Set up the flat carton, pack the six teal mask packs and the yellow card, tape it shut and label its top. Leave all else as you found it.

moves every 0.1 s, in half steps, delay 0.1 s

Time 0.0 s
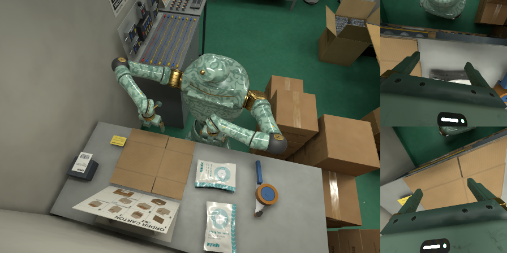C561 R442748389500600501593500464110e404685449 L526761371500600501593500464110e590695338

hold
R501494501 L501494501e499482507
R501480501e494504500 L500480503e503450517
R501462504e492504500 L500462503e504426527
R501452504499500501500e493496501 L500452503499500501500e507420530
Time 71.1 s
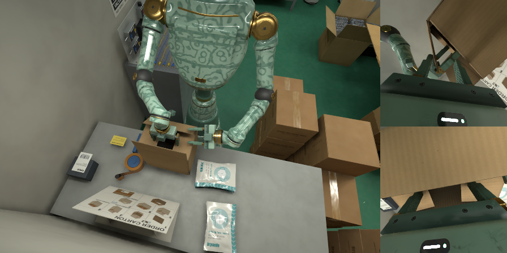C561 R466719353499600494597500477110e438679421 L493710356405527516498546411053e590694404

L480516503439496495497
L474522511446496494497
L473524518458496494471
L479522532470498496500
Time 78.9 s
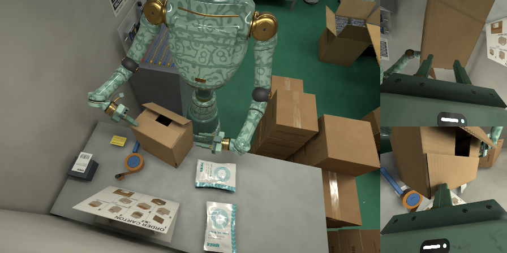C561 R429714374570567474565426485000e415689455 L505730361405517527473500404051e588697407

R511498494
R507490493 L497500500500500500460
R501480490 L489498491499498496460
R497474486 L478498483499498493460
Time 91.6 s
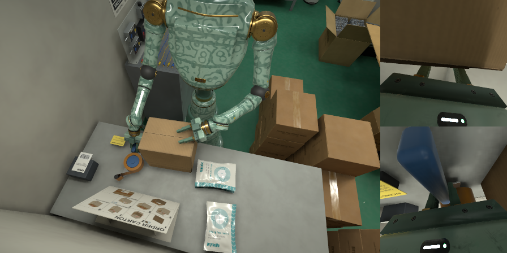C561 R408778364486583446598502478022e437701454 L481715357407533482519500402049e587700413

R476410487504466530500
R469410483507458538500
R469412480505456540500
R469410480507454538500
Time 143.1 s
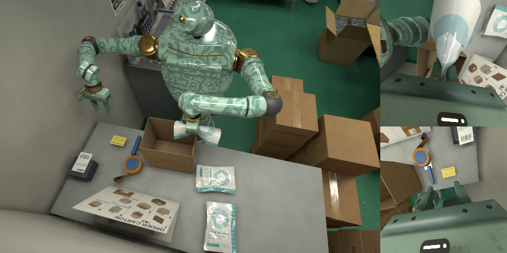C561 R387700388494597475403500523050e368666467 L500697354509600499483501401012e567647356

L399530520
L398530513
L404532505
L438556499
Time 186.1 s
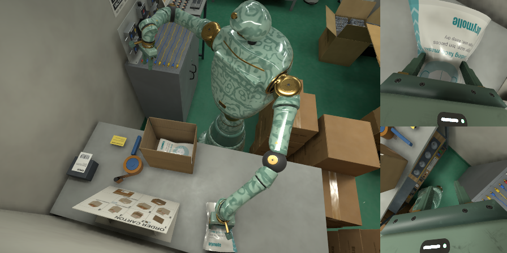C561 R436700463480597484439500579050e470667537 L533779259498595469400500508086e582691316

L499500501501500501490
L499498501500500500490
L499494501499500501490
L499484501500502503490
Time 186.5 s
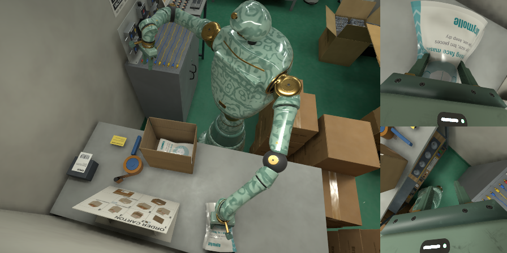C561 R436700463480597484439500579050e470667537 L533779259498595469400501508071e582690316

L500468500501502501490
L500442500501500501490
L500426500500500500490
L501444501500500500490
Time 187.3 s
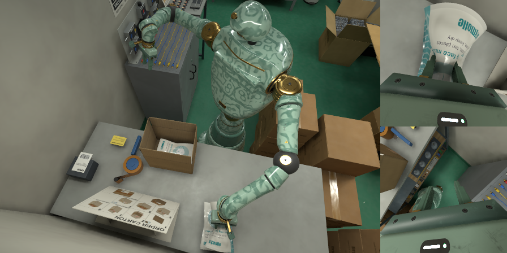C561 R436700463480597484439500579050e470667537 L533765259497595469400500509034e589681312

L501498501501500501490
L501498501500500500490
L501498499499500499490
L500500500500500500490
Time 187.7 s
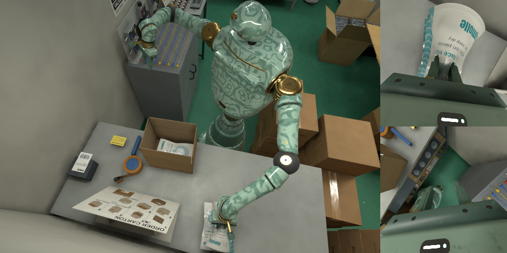C561 R436700463480597484439500579050e470667537 L533765259497595469400500509021e589681312

L500500500500500500490
L501500501500500500492
L501498501500500500493
L500498500500500500494
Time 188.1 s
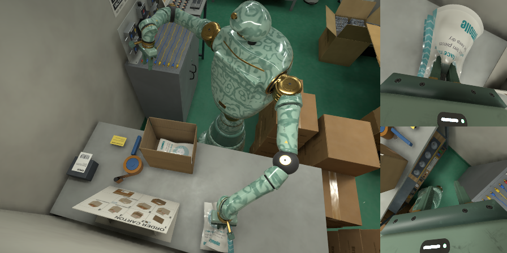C561 R436700463480597484439500579050e470667537 L533765259497595469400500509013e588681312

L500498500500500500494
L500500500500500500494
hold
hold
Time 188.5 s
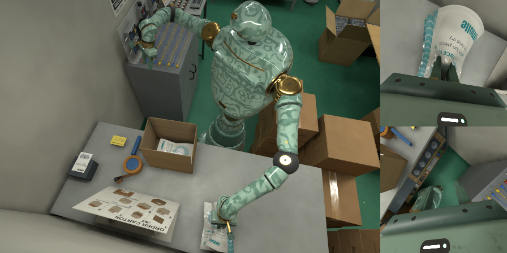C561 R436700463480597484439500579050e470667537 L533765259497595469400500509012e588681312

L501498501
hold
hold
hold
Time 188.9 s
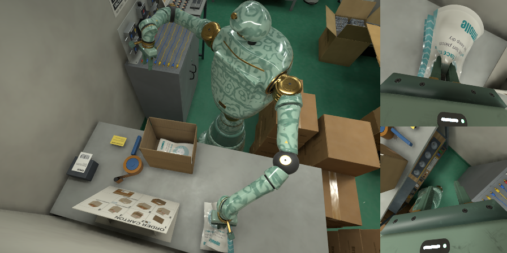C561 R436700463480597484439500579050e470667537 L533765259497595469400500509012e589681312

hold
hold
L479462515500480506500
L457424531501462513500
L447404541503454514500
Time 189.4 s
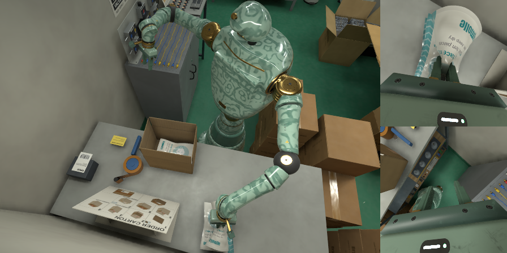C561 R436700463480597484439500579050e470667537 L530760261497595469400497499012e589680312

L450408543503454514500
L453410549506452514500
L454412553508452511500
L456412558508452509500
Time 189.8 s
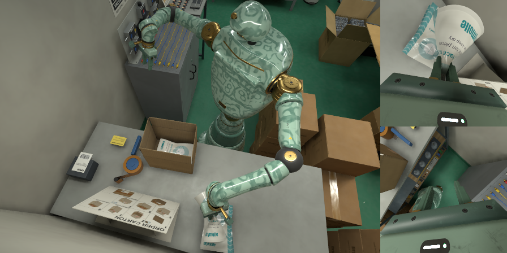C561 R436700463480597484439500579050e470667537 L520742270498595470407487466012e587671311

L457412562508452509500
L460416568508452509500
L461418569507452507500e462452512
L460422573507452507500
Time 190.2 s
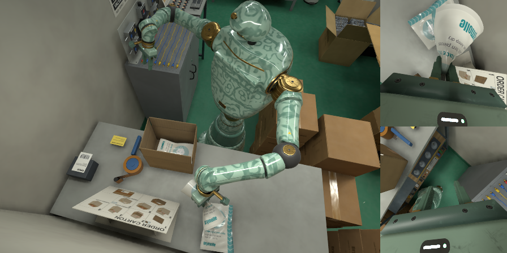C561 R436700463480597484439500579050e470667537 L510722284502597475428483433012e579660313

L460424576508452506500
L460428579507450504500
L460430582506450506500
L460436585506450506500
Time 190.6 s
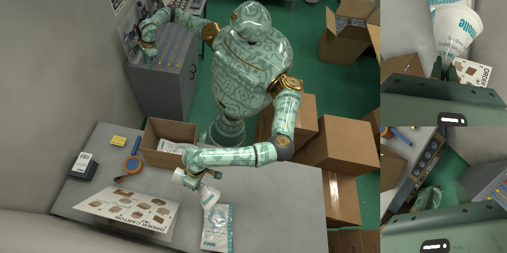C561 R436700463480597484439500579050e470667537 L502709298505598479453484413012e573654316

L460440587506454503500
L458448589506468500500
L457454593506484497500
L455464597507494496500
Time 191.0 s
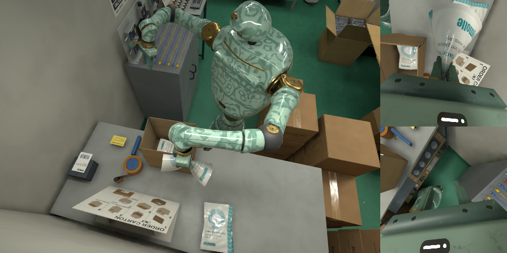C561 R436700463480597484439500579050e470667537 L493697316508598484479486403012e562647322

L453472597509498494500
L453484597509500494500
L451498599509500494500
L451518596509498494500
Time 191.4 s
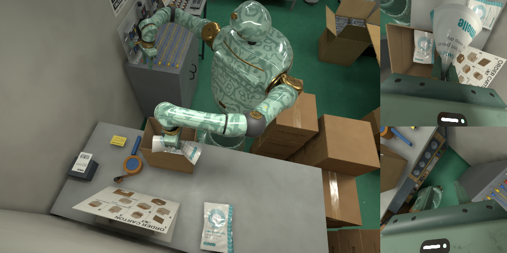C561 R436700463480597484439500579050e470667537 L483692336513599490481492402012e549643334

L451536590507498496500
L454556579509498497500
L460572568509500497500
L476586538
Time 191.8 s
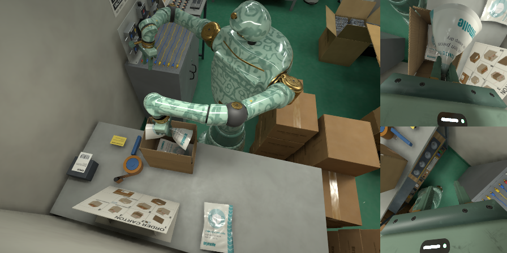C561 R436700463480597484439500579050e470667537 L473701354517599496482499402012e537649347

L490594513
L499596499
L501596496
L501596499500498500500
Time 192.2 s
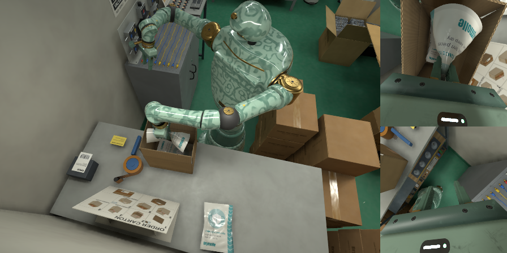C561 R436700463480597484439500579050e470667537 L471721358517598497482500402012e533661350

L500596500
L500596500
L499596499
L500596500
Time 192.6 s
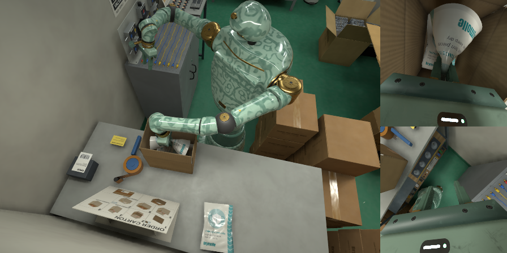C561 R436700463480597484439500579050e470667537 L471744358518598497482500402012e532676353

L500592500
L500576500
L499558499
L499538499
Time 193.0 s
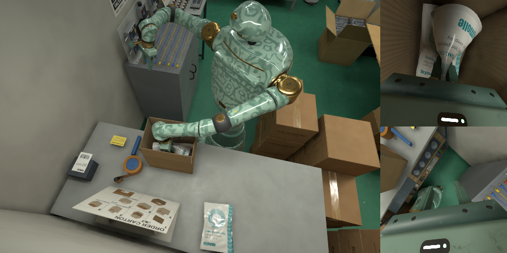C561 R436700463480597484439500579050e470667537 L471759358518598497482500402012e531684359

L500522500500500503540
L500510500499500501540
L500502500500500500524
hold
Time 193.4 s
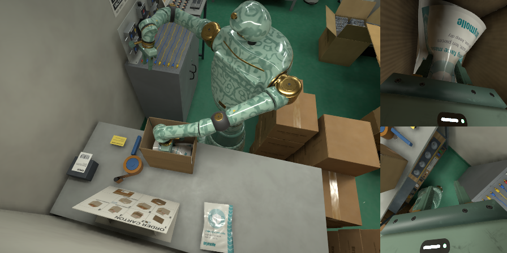C561 R436700463480597484439500579050e470667537 L471764358517598497482500402056e530688364

hold
hold
L501500499
hold
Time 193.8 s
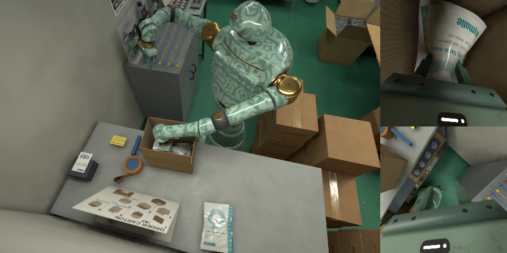C561 R436700463480597484439500579050e470667537 L471764358517598497482500402056e530688364

hold
hold
hold
hold
hold
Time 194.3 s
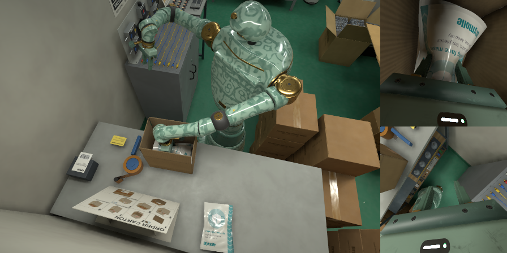C561 R436700463480597484439500579050e470667537 L471764358517598497482500402056e530688364

L500494500500500500540
L500486500500500500540
L500466500500500500540
L503446500500500500513
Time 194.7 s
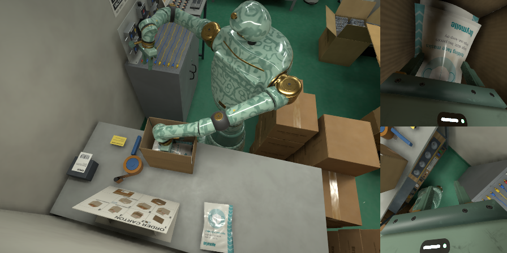C561 R436700463480597484439500579050e470667537 L471762358517598497482500402101e530687363

L503422500
L503402500500500500500
L503392503
L503392503
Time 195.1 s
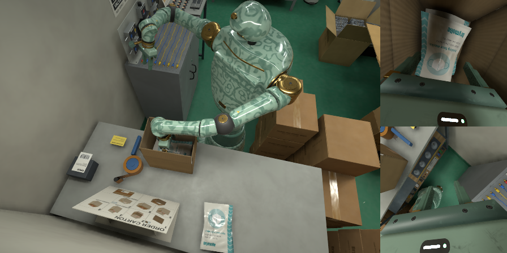C561 R436700463480597484439500579050e470667537 L470745357517599496482499402105e532678354

L501392501
L503392500
L504392501
L507398496501504499500
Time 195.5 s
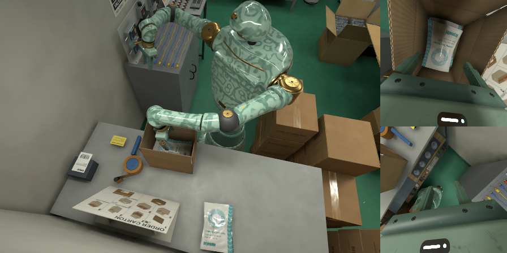C561 R436700463480597484439500579050e470667537 L471722358517599497482500402105e533664350

L529426466504524499500
L551456433507544499500e550472431
L566484410509554497500
L567500403509556497500
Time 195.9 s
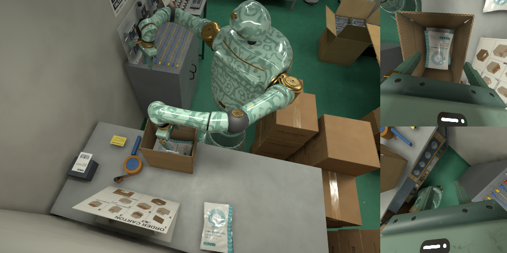C561 R435700463480597484439500579050e470667537 L477709349516599497462503407105e539654343

L564514406509554497500
L562524409509552497500
L557534410509550497500
L556540409507548499500
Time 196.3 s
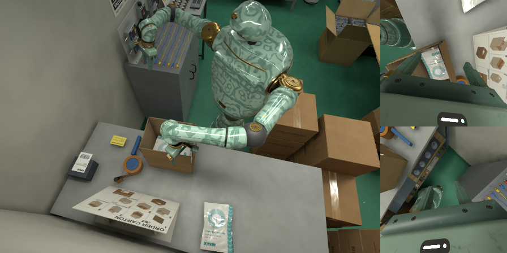C561 R436700463480597484439500579050e470667537 L491712329517599497430510429105e552653328

L555546410506546500500
L554548413504544499500
L552550416500544500500
L550554414496544504500
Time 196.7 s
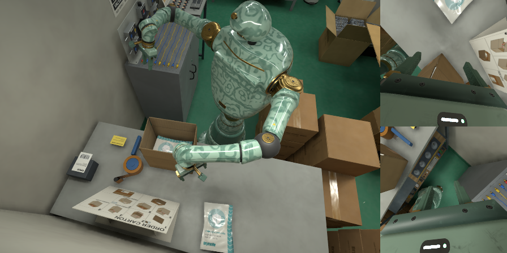C561 R436700463480597484439500579050e470667537 L502722311517599496411513457105e563657320

L550556414494544506500
L550556414491542506500
L549558416490542504500
L547560417491540503500
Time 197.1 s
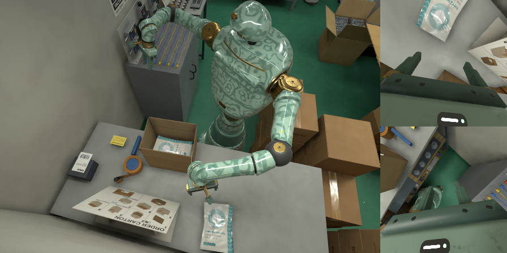C561 R436700463480597484439500579050e470667537 L513734293511599488401509487105e574662314

L547560417490530504500
L549560418487520507500
L549562418486510508500
L547562420486504508500
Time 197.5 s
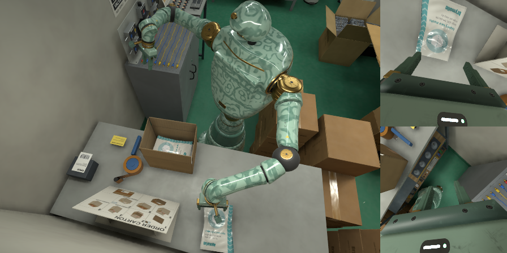C561 R436700463480597484439500579050e470667537 L524749273504598479400506508105e585671311

L545562420484500510500
L542558423484500513500
L527538451489500508500
hold
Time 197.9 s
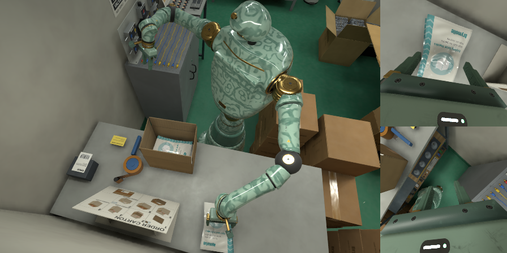C561 R436700463480597484439500579050e470667537 L532760260498596470400501509105e589678311

hold
hold
hold
L493534499500502500500
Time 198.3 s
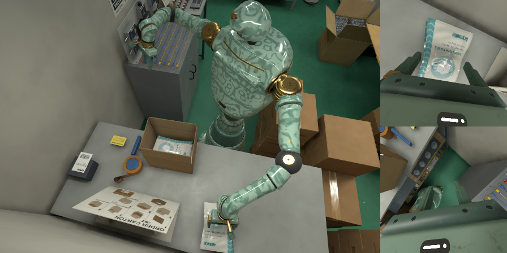C561 R436700463480597484439500579050e470667537 L533760259498595469400500508105e590679311

L486568500500504500500
L482576504500506500500
L483566503
L490556501499502501500
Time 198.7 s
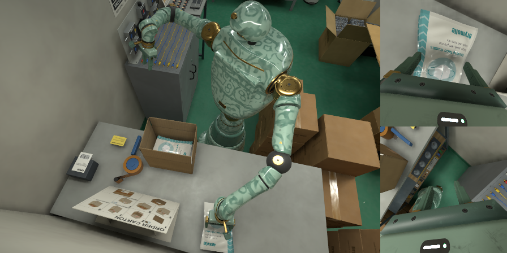C561 R435700463480597484439500579050e470667537 L530774259497595470401501512105e582688315

L497548503
L501534501
L499520501
L500514500
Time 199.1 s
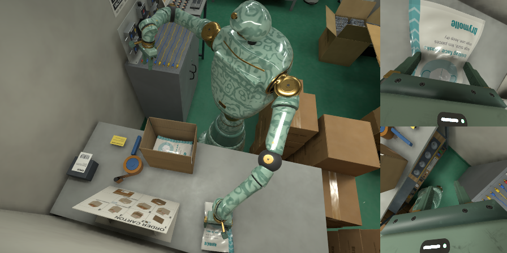C561 R436700463480597484439500579050e470667537 L529781259497595469401500512105e578693318

L500512500501500501490
L500512500501500501490
L500510500501500501490
L499506501501500501490
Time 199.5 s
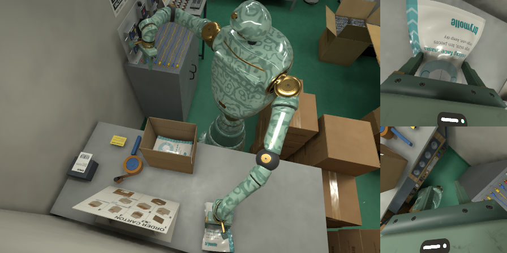C561 R436700463480597484439500579050e470667537 L530783259497595469401501512091e576695319

L497502503500500503490
L496502501500500503490
L499502501501500501490
L499498501501500501490
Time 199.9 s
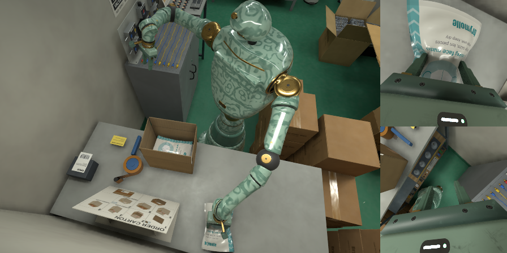C561 R436700463480597484439500579050e470667537 L529782259497595469401501512074e577694319

L497494503501502501490
L499484501501502501490
L499468501500500503490
L499442501500500503490
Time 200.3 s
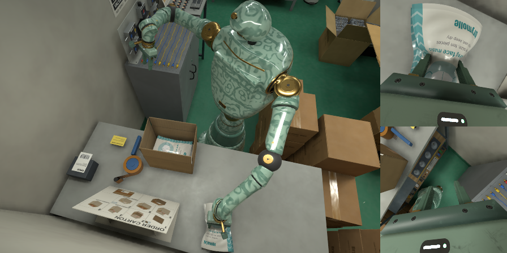C561 R436700463480597484439500579050e470667537 L529780259497595469401501513058e578693318

L501424501501500501490
L501444501501500501490
L501478501500500500490
L500498500501500499490
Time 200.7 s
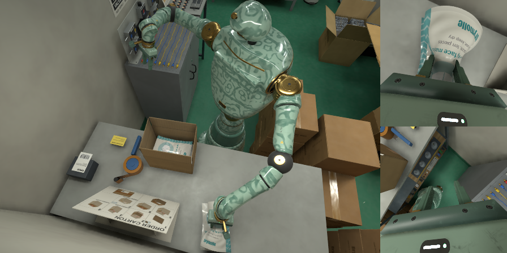C561 R436700463480597484439500579050e470667537 L529769259496595469401500513040e585684314

L500498500501500499490
L500498500500500500490
L501498501500500500490
L501498501500500500490
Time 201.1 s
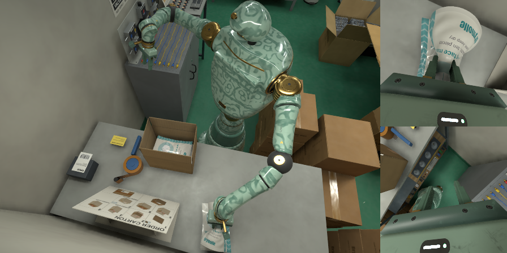C561 R436700463480597484439500579050e470667537 L529769259496595469401500513024e584684314

L500498500500500500490
L500498500500500500490
L500500500500500500491
L500498500500500500492
